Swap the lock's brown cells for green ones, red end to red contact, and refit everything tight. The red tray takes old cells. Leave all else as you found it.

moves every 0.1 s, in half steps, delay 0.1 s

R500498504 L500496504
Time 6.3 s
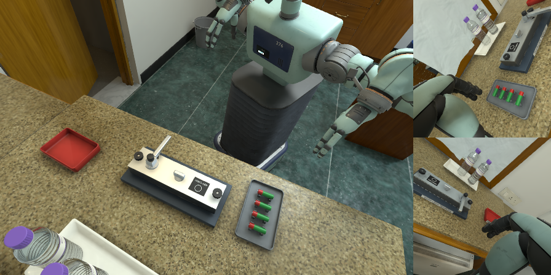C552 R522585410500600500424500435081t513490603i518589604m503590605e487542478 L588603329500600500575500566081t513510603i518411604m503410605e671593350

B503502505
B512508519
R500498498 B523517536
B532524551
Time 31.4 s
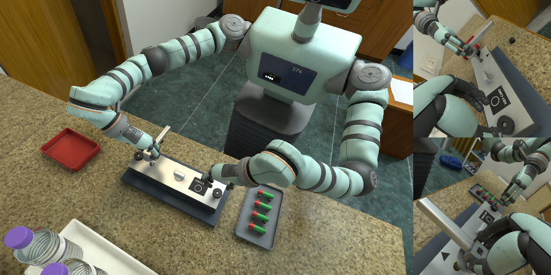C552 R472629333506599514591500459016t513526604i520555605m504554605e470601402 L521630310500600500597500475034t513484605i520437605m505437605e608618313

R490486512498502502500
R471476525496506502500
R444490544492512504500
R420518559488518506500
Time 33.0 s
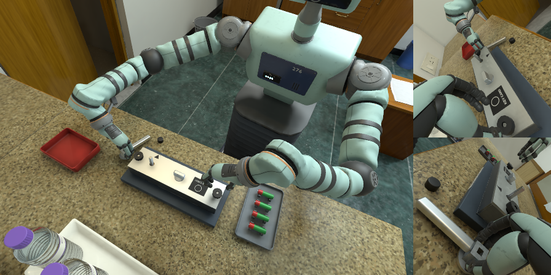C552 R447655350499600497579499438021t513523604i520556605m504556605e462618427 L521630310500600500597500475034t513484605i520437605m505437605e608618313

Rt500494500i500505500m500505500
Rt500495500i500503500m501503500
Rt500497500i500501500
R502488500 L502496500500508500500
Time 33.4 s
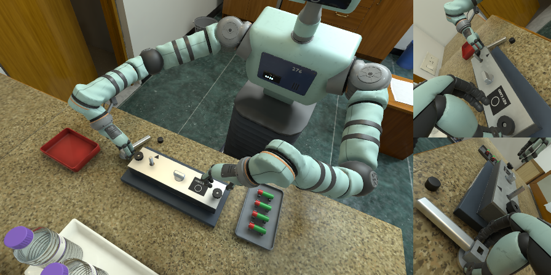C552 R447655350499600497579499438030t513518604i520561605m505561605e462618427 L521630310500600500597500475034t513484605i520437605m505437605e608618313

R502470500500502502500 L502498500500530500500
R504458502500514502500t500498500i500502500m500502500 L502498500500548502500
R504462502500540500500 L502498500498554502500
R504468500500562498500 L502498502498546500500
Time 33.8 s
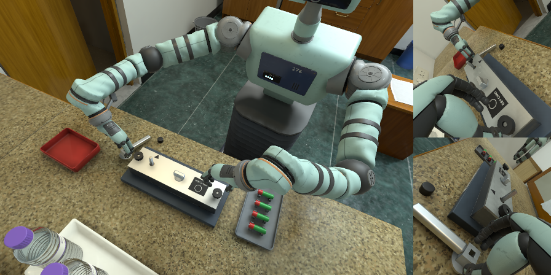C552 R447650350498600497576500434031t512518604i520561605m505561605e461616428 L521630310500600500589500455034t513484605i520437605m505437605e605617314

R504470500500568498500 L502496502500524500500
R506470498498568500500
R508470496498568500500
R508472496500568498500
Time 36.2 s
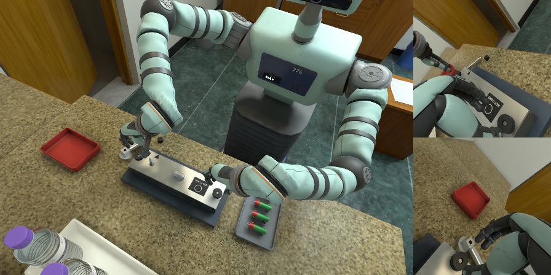C552 R462630338500600500412500547034t512516604i520563605m505563605e477565399 L521631310500600500578500437034t513484605i520437605m505437605e601615314

hold
R502508502 L504506502
R502526502 L504524502
R502536502 L504536500
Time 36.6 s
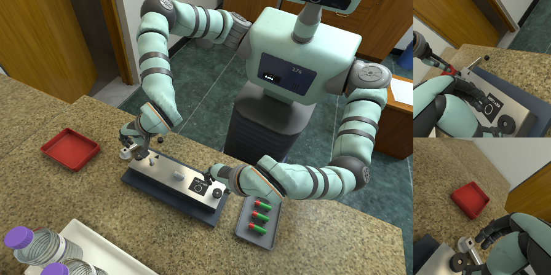C552 R462631338500600500412500547034t512516604i520563605m505563605e478565399 L521632310500600500578500437034t513484605i520437605m505437605e601615314

R502534502500500498500 L504534500
R502528502 L502526502
R502520504 L502520502
R502514504t500505500i500495500m500495500 L504514502t500494500i500505500m500505500
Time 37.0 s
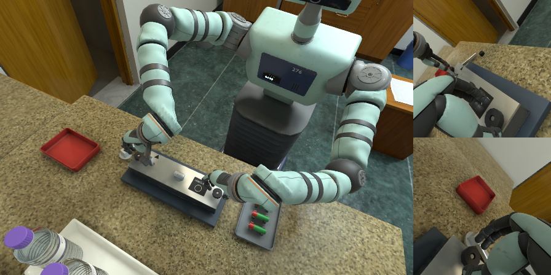C552 R462639338500600500412500547034t512516604i520563605m505563605e477569397 L521640310500600500578500437034t513484605i520437605m505437605e602620316

L504506502
R502500502500476500500t500505500i500495500m500495500 L502500502500474500500t500494500i500505500m500505500
R502498502500432500500t500501500i500499500m500499500 L502498502500430500500i500501500m500501500e534530499
R502496502500400500500t501505499i500499499m500499499 L502496502500400500500t501492498i499503499m500503499
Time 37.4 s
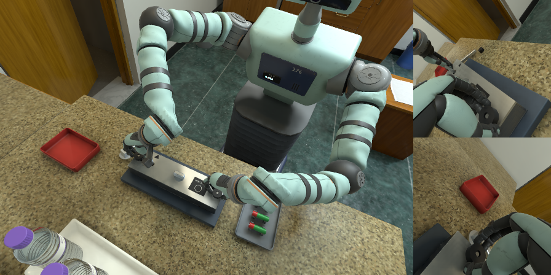C552 R462642338500600500408500540026t513520604i520558605m505558605e475571399 L521642310500600500583500444025t513479605i520442605m505442605e604622316

R502494502498386500500t501511497i500496499m500496498 L502496502500388500500t502486496i499507499m500506498
R502496502498384500500t501517495i499493498m500493497e453526590 L502496502500384500500t502483495i499508498m500508497e514510499
R500496502498384500500t500515496 L500496502500384502500i499508498
R500496502500384498500t500515496i499492498m500492498 L500496502500386502500t502484495i499510497m499509497
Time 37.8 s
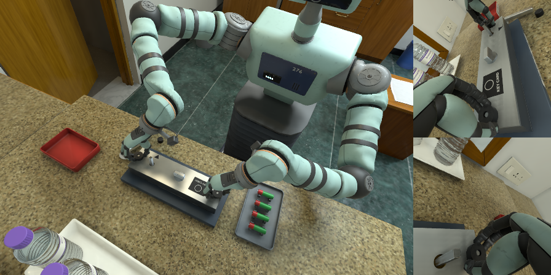C552 R462642338500600501408500460022t514523604i520557605m505557604e464575417 L522642310501600500597499523021t512476604i520442605m505443605e612627315

R500496502500386498500 L500496500500386500500t503483495
R500496502498390500500 L500496500500390500500e431492529
R500496500496398500500 L502496500500396500500i498508498
R500496500498406498500t499511497i499494499m500494498e492544506 L502496500500406500500t502487497i499506499m500505499e433474528
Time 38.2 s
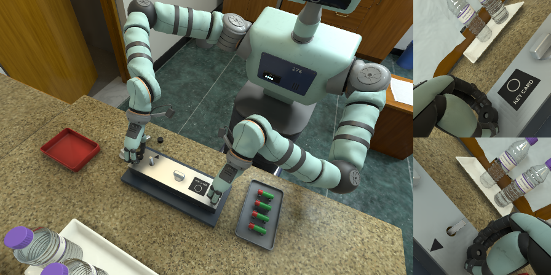C552 R462642339500600502471502404021t514524604i520557605m505557605e460579432 L521642310499600500546500589020t512477604i521444605m505444605e602625318

R500496500498424498500t500504499i500498499m500498499 L502496500498424498500t501496499i500502500m500502500e452440506
R500496500498442498500t499500500i500501500m500501500 L502496502498442498500t500501500i501500500m500499500e466412491
R502496500500450500500t500499500i500501500m500502500 L502496506500452498500t501501500i500498500e471360485
R504496500500450500500t499499500i500502500m500502500 L502498506502454498500t501502500i500498500m500498500e464316503
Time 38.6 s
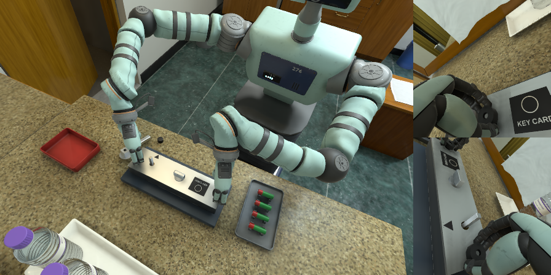C552 R462642339500600500530500404023t515522604i520558605m505558605e458587432 L521642310499600499489501599022t511478605i521443605m504443605e591613320

R502496500500488500500t499498500i500502500m500503500 L506492496502484500500t500503500i499498499m500499499e486354509
R502496502500554500500i500502500 L506492494502548502500t501505500i499497499m500498499e537456477
R504494502500592500500 L506494498502592500500i500497500m500498499e572534451
R508494500500600500500e504466506 L508496500502604500500t501503500i500499500m500499500
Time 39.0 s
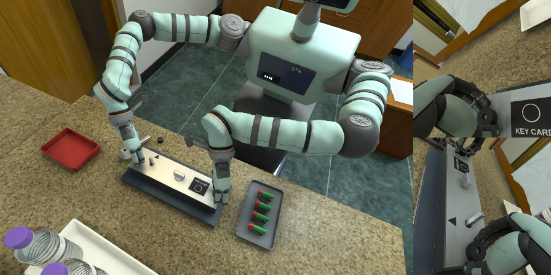C552 R461642339500600501530501405028t514520604i520561605m505561605e458586432 L521642310500600499487501599028t512480604i521440605m504440605e591585318

R506494498500602500500t500498500e504480490 L504498498500604500500
R502496498498606502500 L502498500500606500500i499500500
R500498500498612502500t499498500m500501500 L502498500500610500500m501500501
R500496500500614502500t499498500i500501500 L502496498500614502500
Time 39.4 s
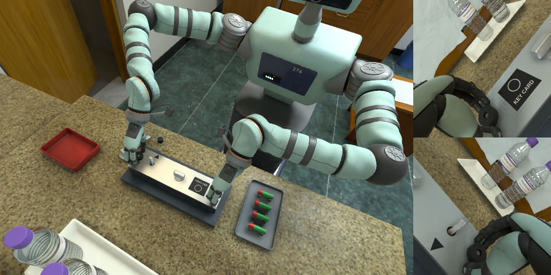C552 R462642338501600501454501411030t514519604i520561605m505561605e460580431 L521642310501600500562500578032t513483604i520439605m504439605e609596309

R502494500500616502500e529478407 L504498498502616502500
R504496500502618502500 L504498498502616500500
R502496500502616502500t500503500i500498500m500497500 L502496498500614502500t500496500i500502501m500504500
R502496502502612502500t500505500i500496500m500495500 L500496500500612502500t500495500i500504501m500506500
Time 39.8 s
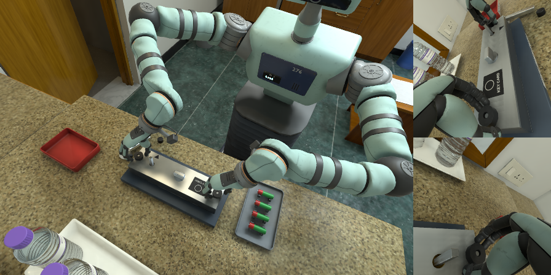C552 R462642338501600500402501479032t513517604i520562605m505562605e465576413 L522642310501600500600499502032t513483604i520438605m505438606e617603307

R502496502502600500500e563478408 L500498502500600502500t500495500i500504500
R502496502502558500500t500501500i500496500m500496500 L502498504502560502500t500499500i500502500m500502500
Rt500501500i500501500m501500500 Lt500494499i500503499m500503499
R504494504500504500500t501508499i500498500m500497499 Lt501487496i499506498m500506497
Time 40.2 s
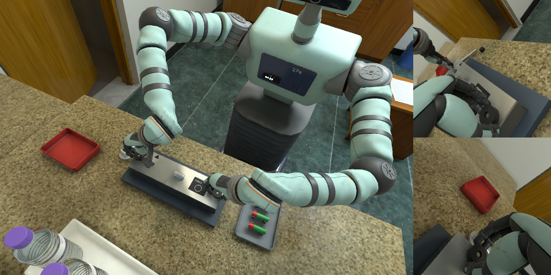C552 R462642338500600500411500545025t513520605i520558605m505558605e476571398 L521642310499600500579501438025t513479605i520442606m505443606e609607310

Rt501514496i499496499m500495498 Lt501483495i499508498m500509496
Rt501509498i499497500m499496499 Lt502485496i499506499m500507497
R502496502500488500500t500509497i499497499m500496498 L502496502498490500500t502485496i499507499m500508497
R500496502500448500500m500495498 L502496502498448500500t502486496
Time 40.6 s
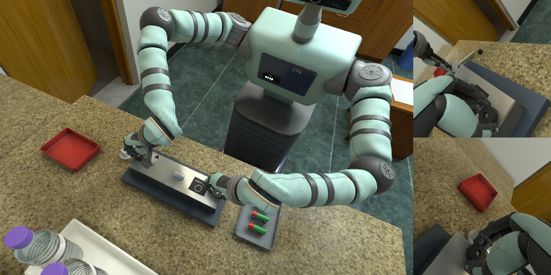C552 R462642338500600500412500547022t513523604i520557605m505557605e477571397 L521642310499600500578501438022t513477604i520443605m506443605e609607310

R500498504500410500500t500510498i500495499m500494498 L502496502500408500500t501491498i500504499m500505498
R502496504500392500500 L502496502500390500500e540478487
R502496502500384498500t500513497i500495499m500494498 L502496502500386500500t501489497m499506498
R500496502500382498500t500514496i499494498m500493498e459528591 L502496502500384502500t502488496i499505498m499507497
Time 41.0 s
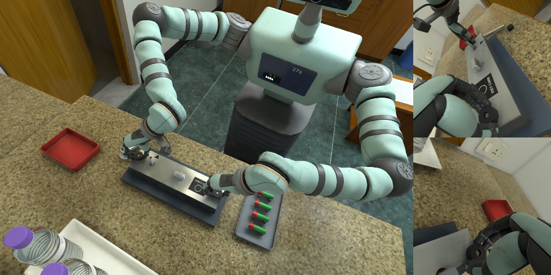C552 R462642338500600501400500490022t513523604i520557605m505557605e468573410 L522642310501600499600499492022t512477604i520443605m506443605e617604307

R500496502498384500500 L502498502500384502500t502487496i499506498m499508497
R502496502498386500500 L500496502500386502500t502486496i499507498m500509497
R502496502498388498500 L500496502500388502500m500508498
R502496500498394498500 L502496500500394500500
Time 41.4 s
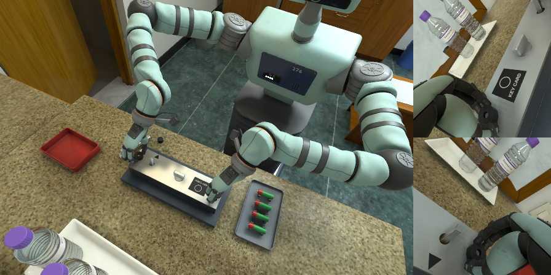C552 R462642339500600501445501417021t513523604i520557605m505557605e460578429 L522642310500600500570500572021t512477604i520444605m505444605e611596308

R500496500498400500500t500512497e492540510 L502496500500400500500t503487497i499506499
R500496500500400500500t500506499i500497500m500496499 L502496500498400500500t501493499i499503500m500503499
R502496500500396498500t499500500i500501500m500501500 L502496500500396498500t500499500i500499500m500499500
R502496500498450498500t500499500 L502496500500450498500t500500499
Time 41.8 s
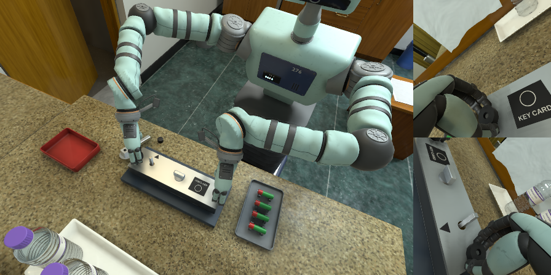C552 R462642339499600502520502402021t514523604i520557605m505557605e458585433 L521642310499600500498500600021t512478604i520444605m505444605e594587315

R502498500498538500500t499499500i500501500m500502500 L502496502500538500500t500501500i500498500m500498500
R506496500500590502500t500498500i500502500m500502500 L506496502500590500500t501502500i500497500m500498500
R508492500500600500500t500497500i500502500m500503500 L506496500500602500500t500502500i500496500m500497500
R506494500498602500500 L504496500500604500500t500502500
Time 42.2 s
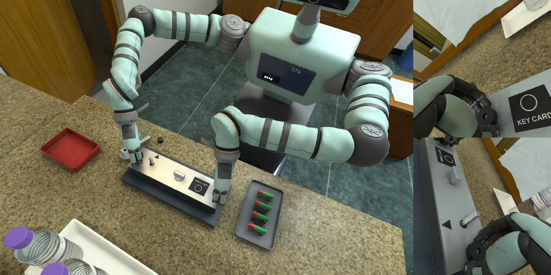C552 R462642338499600501510501401026t513521605i520560605m505559605e459584433 L521642310500600500509500600026t512480604i520442605m505442605e596588314

R502498500500606500500t500497500i500501500m500502500 L502498502500606500500i500499500m500498500
R500496500500610500500 L502498500500610500500t501502500i500499500
R500496500500616502500 L502498500500614502500m500499500
R502496500500618502500 L502496500500618502500
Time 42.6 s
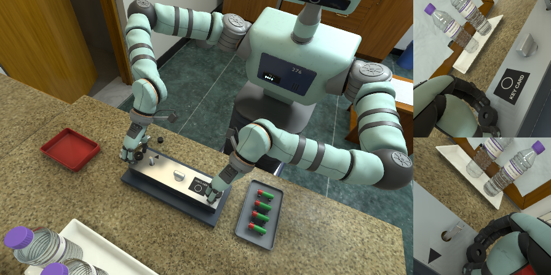C552 R462642339501600501435502424031t513518605i520561605m505562605e460579428 L521642310501600500578499562030t512482604i520439605m505439605e613598307

R502496500502616502500 L502496498502616500500
R502496500502616502500t500505500i500497500m500496500 L502496500502616502500t500496500i500503500m501504500
R502496502502612502500i500496500m500495500 L500496502502612502500i500504500m501505500
R504496502504582502500t500505500m500495500e557474422 L500496502500582502500t500496501m500505500
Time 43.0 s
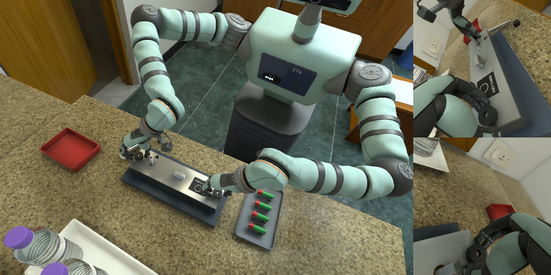C552 R462642338501600499400501503030t513518605i520561605m505561605e468575408 L522642310501600499597499478031t513482604i520439605m505439605e616605307

R504496502502498502500t500501500m500499500 L500496504500498502500t500496500i500504500m500500499
R502494502500424500500t501505499m500499499 L502496504500422500500t500498499i499500500m500501499
R502494504500392498500t501509498i499498500m500497499 L504496504500392500500t501493498i499503499m500504498
R502496504500384500500t501514496i499495499m500494498 L502496504500386500500t502488497i499505499m500508498
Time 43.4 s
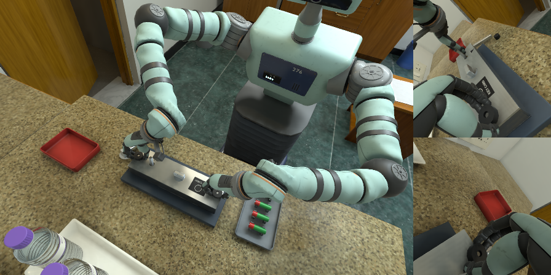C552 R462642338500600500400500509024t513521605i520557605m505558605e470572406 L522642310500600500596499473024t512478604i521442605m506442605e616605307

R500496502500384500500e461526589 L500496502500384500500i499506498
R500496502500384500500t499514496i499493498m500492497 L500496502500384502500t501489497i499507498m499509497
R500496502500386500500 L502496500500386502500t501488497
R500496502500390498500 L502496500500390500500m499508498
